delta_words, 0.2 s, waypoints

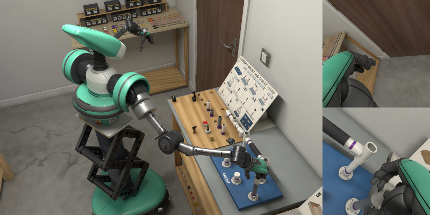R 338 1125 781, 1 100 -1, 97 -1 26, 41, tips 15 19 124, 24 75 125, 7 75 125, -10 40 66, -22 39 59. L -167 991 1739, 0 100 0, -63 0 -77, 96, tips 15 12 123, 21 -106 124, 4 -106 125, -13 -107 122, -28 -104 102. Base. Camera 1298, -5 66 75, 100 7 0

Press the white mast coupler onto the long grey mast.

R left 6 down 10 away 5 tipaway 0 close 1t500500500i500500500m500500500r500500500l500500500 L right 0 B500500500
